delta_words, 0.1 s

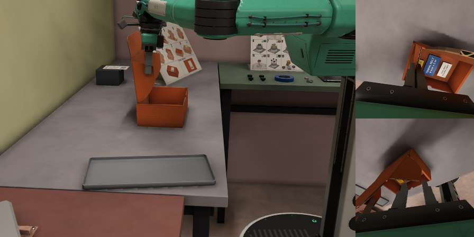R -80 230 1546, 14 94 -30, 56 17 81, 32. L -94 274 1293, -6 100 -2, -4 2 100, 2. Base. Camera 465, 0 32 95, 100 -1 0

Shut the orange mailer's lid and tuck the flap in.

R left 5 down 1 away 13 tipnear 6 cw 10 tipright 6 L down 3 tipaway 0 close 2 B500500500
